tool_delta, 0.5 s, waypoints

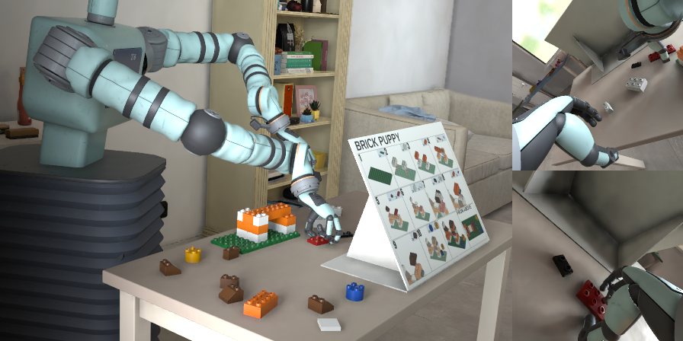R 171 469 1403, 0 100 -1, 62 -1 -78, 27, tips 13 12 91, 13 67 91, 5 36 63. L 118 365 1659, 0 100 0, -97 0 25, 46, tips 12 -10 104, 17 -68 105, 3 -68 105. Base. Camera 467, 1 22 98, 100 -5 0

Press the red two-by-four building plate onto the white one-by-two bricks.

R500500501500500500489t501509498i502491499m500500498 L500500500500500500499t500500500i500500500m500500500 B500500500
